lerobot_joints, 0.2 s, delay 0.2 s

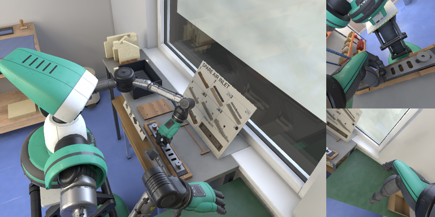R joints -55 81 118 103 96 -107 6, 329 -498 333, 0 0 -100, 100 0 0, 96, tips 15 -12 123, 21 106 124, 4 106 125, -13 107 122, -28 104 102. L joints 101 7 -93 65 128 -101 -109, 443 -36 60, 0 0 -100, 98 19 0, 24, tips 14 -26 125, 24 -64 125, 6 -65 125, -11 -43 56, -22 -41 51. Torso joints 221. Base. Camera 123 -771 981, 29 69 -67, 92 -39 0
{"right_j1.pos": -54.9, "right_j2.pos": 81.4, "right_j3.pos": 118.0, "right_j4.pos": 103.0, "right_j5.pos": 95.7, "right_j6.pos": -106.7, "right_j7.pos": 5.6, "right_grip.pos": 100, "right_thumb_x.pos": 14.9, "right_thumb_y.pos": -12.0, "right_thumb_z.pos": 123.1, "right_index_x.pos": 21.1, "right_index_y.pos": 105.6, "right_index_z.pos": 124.2, "right_middle_x.pos": 3.9, "right_middle_y.pos": 106.3, "right_middle_z.pos": 125.3, "right_ring_x.pos": -12.6, "right_ring_y.pos": 106.7, "right_ring_z.pos": 121.6, "right_little_x.pos": -28.2, "right_little_y.pos": 104.3, "right_little_z.pos": 102.2, "left_j1.pos": 100.6, "left_j2.pos": 7.4, "left_j3.pos": -93.3, "left_j4.pos": 64.9, "left_j5.pos": 127.8, "left_j6.pos": -101.3, "left_j7.pos": -108.5, "left_grip.pos": 25, "left_thumb_x.pos": 14.2, "left_thumb_y.pos": -25.6, "left_thumb_z.pos": 124.5, "left_index_x.pos": 24.0, "left_index_y.pos": -63.9, "left_index_z.pos": 125.2, "left_middle_x.pos": 6.4, "left_middle_y.pos": -65.3, "left_middle_z.pos": 125.1, "left_ring_x.pos": -10.5, "left_ring_y.pos": -42.8, "left_ring_z.pos": 55.7, "left_little_x.pos": -21.9, "left_little_y.pos": -41.4, "left_little_z.pos": 50.7, "t1.pos": 220.6, "forward.pos": 0.0, "left.pos": 0.0, "turn_left.pos": 0.0}

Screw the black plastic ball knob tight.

{"right_j1.pos": -54.9, "right_j2.pos": 81.3, "right_j3.pos": 118.0, "right_j4.pos": 103.0, "right_j5.pos": 95.7, "right_j6.pos": -106.7, "right_j7.pos": 5.6, "right_grip.pos": 100, "right_thumb_x.pos": 14.9, "right_thumb_y.pos": -12.0, "right_thumb_z.pos": 123.1, "right_index_x.pos": 21.1, "right_index_y.pos": 105.6, "right_index_z.pos": 124.3, "right_middle_x.pos": 3.9, "right_middle_y.pos": 106.3, "right_middle_z.pos": 125.3, "right_ring_x.pos": -12.6, "right_ring_y.pos": 106.7, "right_ring_z.pos": 121.6, "right_little_x.pos": -28.2, "right_little_y.pos": 104.3, "right_little_z.pos": 102.2, "left_j1.pos": 103.2, "left_j2.pos": 26.6, "left_j3.pos": -95.7, "left_j4.pos": 89.5, "left_j5.pos": 126.1, "left_j6.pos": -67.2, "left_j7.pos": -63.6, "left_grip.pos": 33, "left_thumb_x.pos": 15.0, "left_thumb_y.pos": -23.4, "left_thumb_z.pos": 124.3, "left_index_x.pos": 23.9, "left_index_y.pos": -69.6, "left_index_z.pos": 125.3, "left_middle_x.pos": 6.4, "left_middle_y.pos": -69.9, "left_middle_z.pos": 125.1, "left_ring_x.pos": -10.4, "left_ring_y.pos": -40.7, "left_ring_z.pos": 61.6, "left_little_x.pos": -22.0, "left_little_y.pos": -40.2, "left_little_z.pos": 54.9, "t1.pos": 220.7, "forward.pos": 0.1, "left.pos": 0.0, "turn_left.pos": 0.0}
